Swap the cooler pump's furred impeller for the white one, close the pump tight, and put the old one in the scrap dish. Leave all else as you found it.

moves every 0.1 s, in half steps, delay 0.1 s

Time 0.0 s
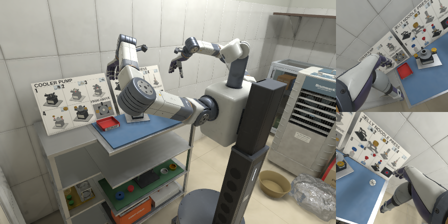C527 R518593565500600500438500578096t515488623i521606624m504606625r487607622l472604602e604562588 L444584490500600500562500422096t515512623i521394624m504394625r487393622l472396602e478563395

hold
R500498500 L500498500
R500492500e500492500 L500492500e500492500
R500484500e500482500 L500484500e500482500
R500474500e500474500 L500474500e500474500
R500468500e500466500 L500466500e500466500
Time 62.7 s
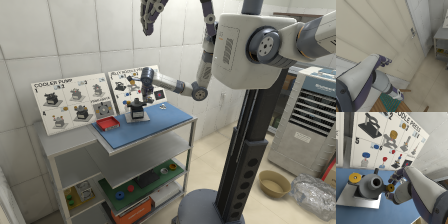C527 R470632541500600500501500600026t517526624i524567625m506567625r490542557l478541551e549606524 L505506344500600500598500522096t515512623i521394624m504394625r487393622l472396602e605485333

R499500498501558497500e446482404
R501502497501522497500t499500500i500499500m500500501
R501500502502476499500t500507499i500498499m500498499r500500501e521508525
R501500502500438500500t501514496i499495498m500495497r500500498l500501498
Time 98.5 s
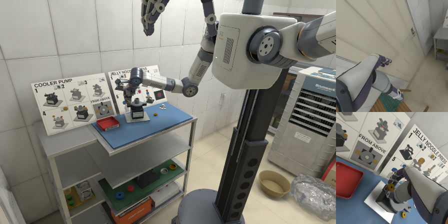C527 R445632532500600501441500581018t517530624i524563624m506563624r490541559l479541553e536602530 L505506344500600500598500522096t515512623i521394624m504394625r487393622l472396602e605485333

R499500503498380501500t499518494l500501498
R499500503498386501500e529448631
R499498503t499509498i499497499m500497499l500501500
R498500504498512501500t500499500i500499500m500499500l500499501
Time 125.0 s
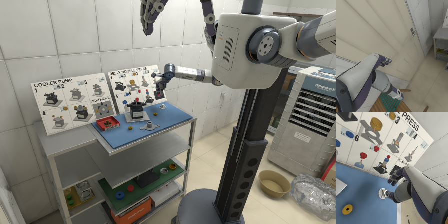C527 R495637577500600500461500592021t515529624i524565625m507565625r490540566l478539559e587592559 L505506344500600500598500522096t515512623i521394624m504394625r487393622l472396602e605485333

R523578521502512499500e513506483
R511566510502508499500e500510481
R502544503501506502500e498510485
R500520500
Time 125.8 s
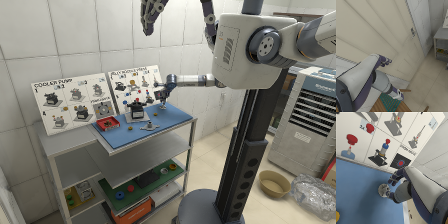C527 R500652580500600500469500595021t515529624i524565625m507565625r490540566l478539559e591593554 L505506344500600500598500522096t515512623i521394624m504394625r487393622l472396602e605485333

R502514499
R502518499
R500518500
R500518500
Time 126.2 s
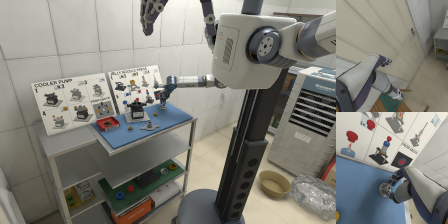C527 R500655580500600500469500595021t515529624i524565625m507565625r490540566l478539559e591594553 L505506344500600500598500522096t515512623i521394624m504394625r487393622l472396602e605485333

R500514500t500505500i500495500m500495500
R497508499
R497506499t500505500i500494500m500495500
Rt500501500i500499500m500499500
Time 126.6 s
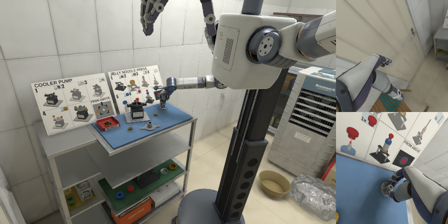C527 R500658580500600500469500595013t515533625i524561626m507561625r490540566l478539559e590594552 L505506344500600500598500522096t515512623i521394624m504394625r487393622l472396602e605485333

Rt501506498i499497499m500497499r500500499l501500499
Rt501513496i499494498m499494498r500500497l501500498
Rt502517494i498492497m499492496l501500497
Rt501515495i499492497r500500497
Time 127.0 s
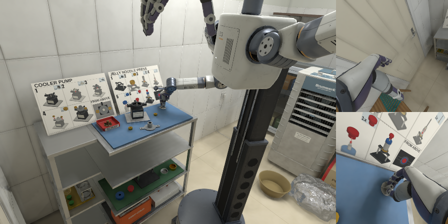C527 R500658580500600500469500595008t515536624i524559625m506558625r490540564l479540558e590594552 L505506344500600500598500522096t515512623i521394624m504394625r487393622l472396602e605485333

R500490500i498491497m500493497r500500497l501500498
R500474500r500500497l500500498
R499452498m500494498r500500497l500500498
R493430493r500500497l500500498e501490516
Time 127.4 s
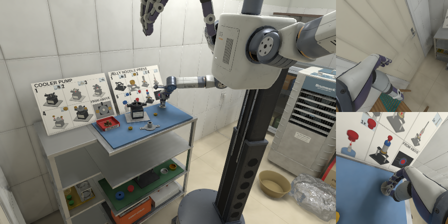C527 R500655580500600500469500595007t515536624i524559625m506557624r490540561l479540555e590594553 L505506344500600500598500522096t515512623i521394624m504394625r487393622l472396602e605485333

R482416483e487494517
R469408470r500501498l500501498e469504515
R457414454e448516507
R444424441e429522500
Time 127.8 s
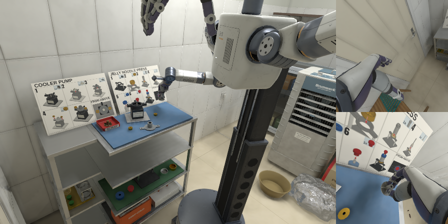C527 R495637576499600500469499595007t515536624i523559625m506557625r490540558l479540553e588593555 L505506344500600500598500522096t515512623i521394624m504394625r487393622l472396602e605485333

R435438435r500501499l500501499
R428450427
R427464426
R425472422r499501499l500501499
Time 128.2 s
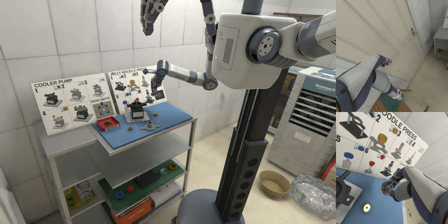C527 R482625562500600500469499595007t515536624i523559625m506557625r490541557l478541552e572598554 L505506344500600500598500522096t515512623i521394624m504394625r487393622l472396602e605485333

R424482421
R422492419e405508458
R426504424r500501499
R434512433
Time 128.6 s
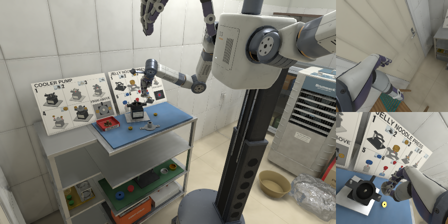C527 R466622546500600501469499595007t515536624i523559625m506557625r490542556l478542551e552602546 L505506344500600500598500522096t515512623i521394624m504394625r487393622l472396602e605485333

R451522448
R471528469
R489524486
R497512495
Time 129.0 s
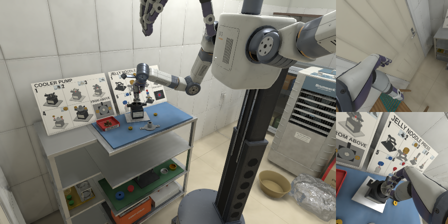C527 R457627536500600500469500595007t515536624i523559625m506557625r490543556l478542551e542602538 L504506344500600500598500522096t515512623i521394624m504394625r487393622l472396602e605485333

hold
hold
hold
R501502502t500514495
R502502503
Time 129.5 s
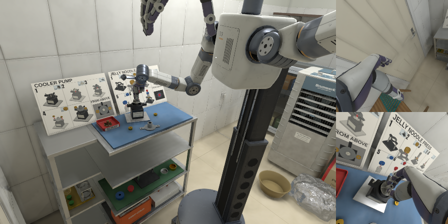C527 R457628536500600500469500595007t515536624i523559625m506557625r490543556l478542551e542602537 L505506344500600500598500522096t515512623i521394624m504394625r487393622l472396602e605485333

R502504503
R501506502t500509497i499494498m500497498r500501500
R500508500
R499508498
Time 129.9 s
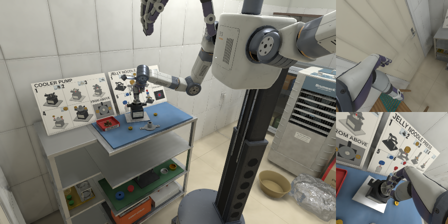C527 R458629537500600500469500595007t514536624i524559625m506558625r490543556l478542551e542602537 L505506344500600500598500522096t515512623i521394624m504394625r487393622l472396602e605485333

R500508500
R500508500
Rt501510497m500496499
R500508500t501512496i499493497m500495498
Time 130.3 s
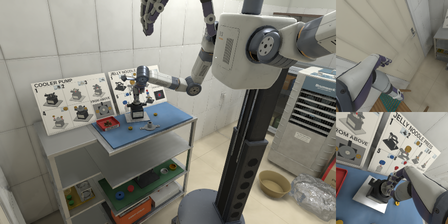C527 R457630537499600500469500595007t514536624i524559625m506558624r490543556l478542551e543603537 L505506344500600500598500522096t515512623i521394624m504394625r487393622l472396602e605485333

Rt501513496i498492497m500494498
Rt502514495
hold
hold
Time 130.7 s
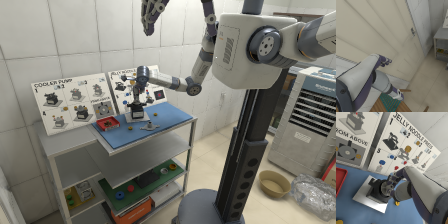C527 R457630537499600500469499595007t514536624i523558625m506558625r490543556l478542551e543603537 L505506344500600500598500522096t515512623i521394624m504394625r487393622l472396602e605485333

R499506503
R498500504t501509497i499494498m500497498
R497496502
R497498499t501511497i499493498m500496498
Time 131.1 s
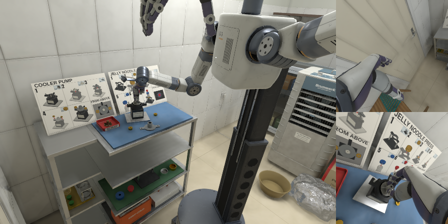C527 R457631537500600500468500595007t514536624i523559625m506557625r490543556l478542551e543603537 L505506344500600500598500522096t515512623i521394624m504394625r487393622l472396602e605485333

R501498497t501513496m500495498
Rt502515495i499492497m500494498
R503500498
R504500500t501509497i499494498m500496498
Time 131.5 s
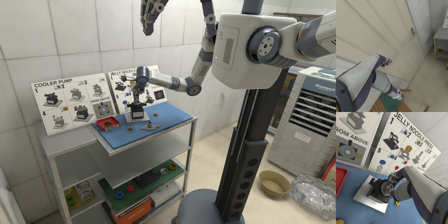C527 R457630536500600500469500595007t514536624i524558625m506558625r490543556l478542551e543603537 L505506344500600500598500522096t515512623i521394624m504394625r487393622l472396602e605485333

R504500502
R502500503
R500500504i498494498
R498500504
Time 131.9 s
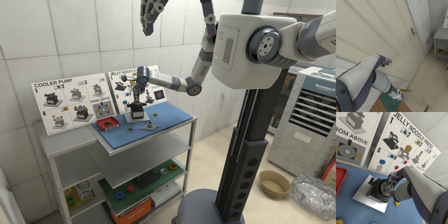C527 R458630536500600500469500595007t514536624i524558625m506558625r490543556l478542551e543603537 L505506344500600500598500522096t515512623i521394624m504394625r487393622l472396602e605485333

R495500503
R497502502t502511497
R500502500t502513496i499493498m500496498
Rt502515495m500495498
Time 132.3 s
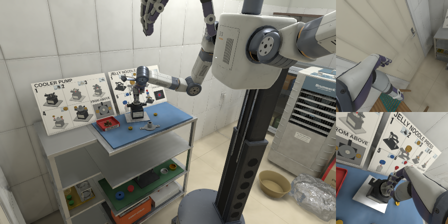C527 R457630537500600500468500595008t514535624i524558625m506558624r490543556l478542551e543603537 L505506344500600500598500522096t515512623i521394624m504394625r487393622l472396602e605485333

R500502500t502515495i498492497
hold
hold
hold
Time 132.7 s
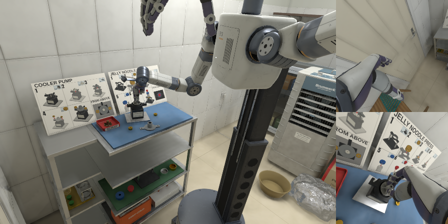C527 R458631537500600500469500595007t514536624i524558625m507558625r490543556l478542551e543603537 L505506344500600500598500522096t515512623i521394624m504394625r487393622l472396602e605485333

R500506500
R500512500
R500518500
R500518500
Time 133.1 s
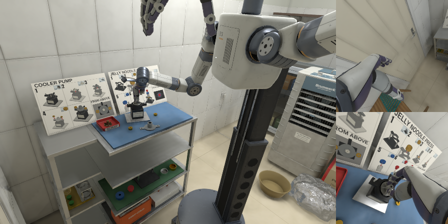C527 R458632536500600500469500595007t514536624i524558625m507558625r490543556l478542551e543603537 L505506344500600500598500522096t515512623i521394624m504394625r487393622l472396602e605485333

R500516500
R500512500
hold
hold
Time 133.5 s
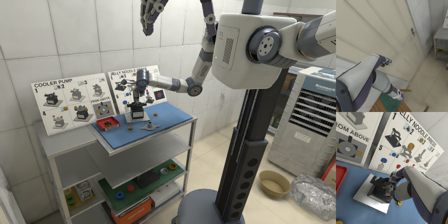C527 R458635536500600500469500595007t514536624i524558625m507558625r490543556l478542551e544603536 L505506344500600500598500522096t515512623i521394624m504394625r487393622l472396602e605485333

hold
Rt501507498i499496499m500497499
Rt500499500i500499500m500499500
Rt500498500i500502500m500502500
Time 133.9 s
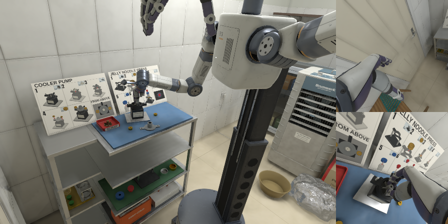C527 R458635536500600500469500595008t514535624i524559625m507558625r490543556l478542551e544603536 L505506344500600500598500522096t515512623i521394624m504394625r487393622l472396602e605485333

Rt500496500i500504500m500504500
Rt500495500i500506500m500507500r500499502l500499501
Rt501494500i500505500m500506500r500496504l501498505
Rt501494500r500499505l500499503
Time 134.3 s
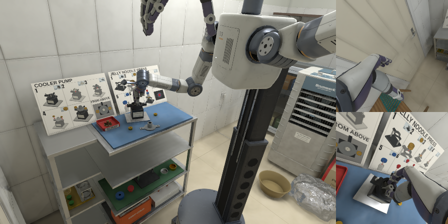C527 R458635536500600500469500595017t514531624i524564625m507563625r490542557l478542551e544603536 L505506344500600500598500522096t515512623i521394624m504394625r487393622l472396602e605485333

Rr500499503l501498505
R500492500t500498501r500501504l500500503
R500478500t500501501e492496510
R507462493t500495500i500507500m500507500r500501503l500500502
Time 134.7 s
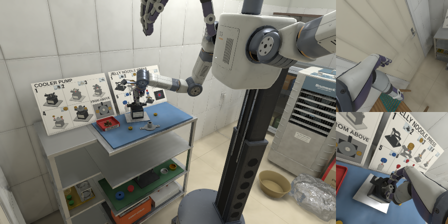C527 R458634536500600500469500595025t515526624i524566625m507566625r490541562l478540557e544603536 L505506344500600500598500522096t515512623i521394624m504394625r487393622l472396602e605485333

R519452478r500500502
R538458455500498500500
R556478431t500498500r500499501l501500501
R566504420501498497500r500499501e545518455
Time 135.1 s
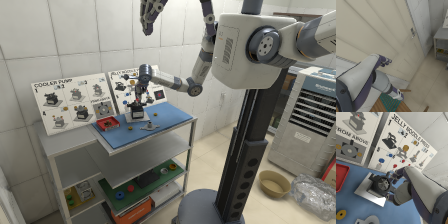C527 R463626530499600500468500595036t515521624i524572625m507572625r490541565l478540558e544603536 L505506344500600500598500522096t515512623i521394624m504394625r487393622l472396602e605485333

R566526420l501499501e552516455
R561548428
R553568438500498500500
R539578454
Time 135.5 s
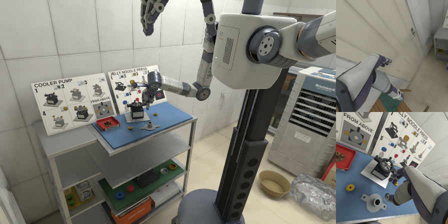C527 R476632515500600501467499594036t515521624i524572625m507572625r490540566l479539560e554606528 L505506344500600500598500522096t515512623i521394624m504394625r487393622l472396602e605485333

R527582468
R514570484
R506556491e511500502
R501534497e503500505
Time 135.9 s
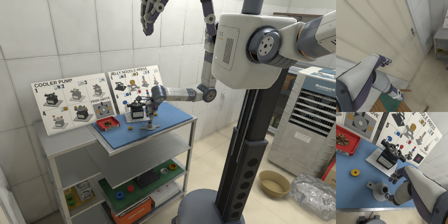C527 R481647509500600501466499594036t515521624i524572625m507572625r490540566l479539560e562607524 L505506344500600500598500522096t515512623i521394624m504394625r487393622l472396602e605485333

R500516500
hold
hold
R500508500
R500518500
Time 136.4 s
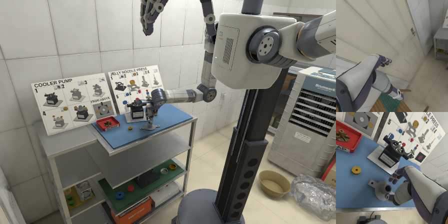C527 R481650509500600500466500594036t515521624i524572625m507572625r490540566l479539560e563607524 L505506344500600500598500522096t515512623i521394624m504394625r487393622l472396602e605485333

R500524500
R500524500
R501522502
R500518500t500505500i500495500m500496500
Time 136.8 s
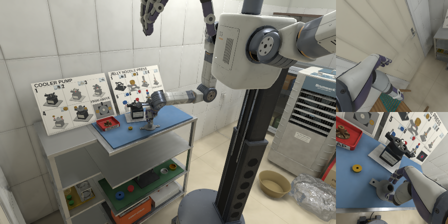C527 R481655509500600501466500594036t515521624i524572625m507572625r490540566l479539560e563607524 L505506344500600500598500522096t515512623i521394624m504394625r487393622l472396602e605485333

R500512500
R500506500i500495500m500496500
R500502500t500504500i500495500m500496500
Rt500504500m500496500
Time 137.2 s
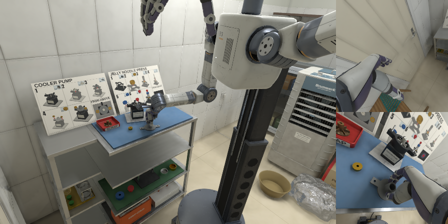C527 R481657509500600500466500594028t515525624i524568625m507569625r490540566l479539560e563607524 L505506344500600500598500522096t515512623i521394624m504394625r487393622l472396602e605485333

Rt501506498i499497499m500498499l500500499
Rt501514496i499494498m499495498r500500497l500500498
Rt502520494i498490497m499492497l501500497
R500490500r500500497
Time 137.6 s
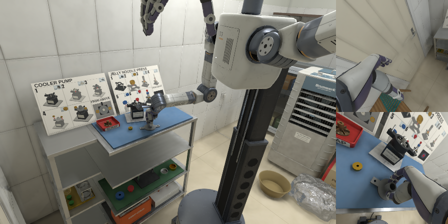C527 R481657509500600500466500594023t515528624i524566625m506567625r490540564l479539558e563607524 L505506344500600500598500522096t515512623i521394624m504394625r487393622l472396602e605485333

R500472500t502519494i498489497m500491497r500500497l501500497
R498446501r500500497
R494422506r500500497l500500498
R488404515i499489497r500500497l500500498e474500512
